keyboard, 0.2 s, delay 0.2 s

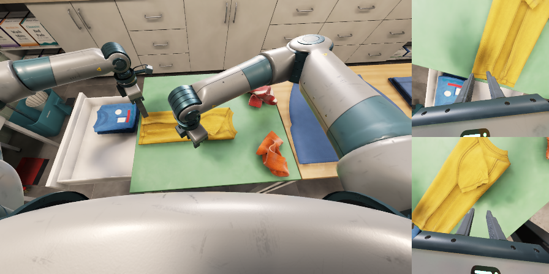R -49 571 271, 0 100 9, 60 7 -80, 36. L -281 591 427, -1 100 -6, 51 -5 -86, 36. Base. Head 0 63. Camera 1468, 0 89 45, 100 0 0

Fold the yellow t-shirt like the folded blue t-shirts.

R> a24 f1 w3 q7 l1 L> w2 k1 q9
